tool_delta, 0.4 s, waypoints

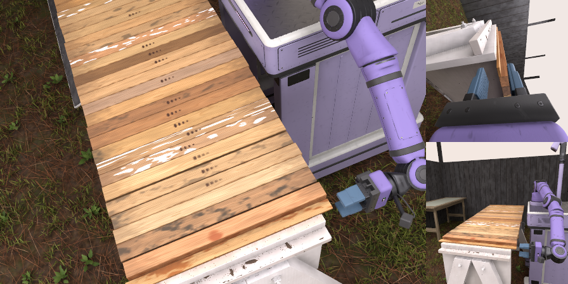R 173 981 474, -94 0 -35, 0 -100 0, 39. Camera 1281, -11 82 56, 99 14 0

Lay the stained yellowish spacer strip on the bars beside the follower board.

R498504539500500500487
